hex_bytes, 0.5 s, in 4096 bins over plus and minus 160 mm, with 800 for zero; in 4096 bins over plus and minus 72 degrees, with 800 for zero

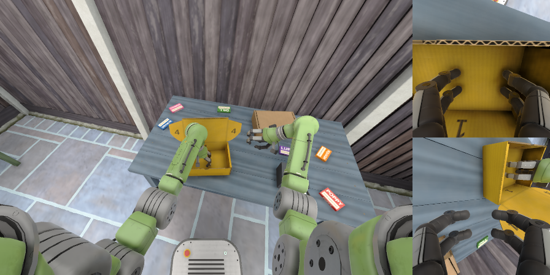R 228 642 474, -59 76 27, -79 -61 -1, 34, tips 19 -25 131, 18 25 131, -18 24 131, -18 -25 131. L -40 752 418, 1 100 1, -100 1 -1, 75, tips 18 46 147, 18 -45 147, -18 -46 147, -18 46 146. Base. Head 0 52. Camera 1549, 0 79 62, 100 0 0

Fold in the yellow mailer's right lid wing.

44F82C9447D079D804BA18008008008008008008008008008008008007FF8018018008008005EC800800800800800800800800800800800800800800800800800
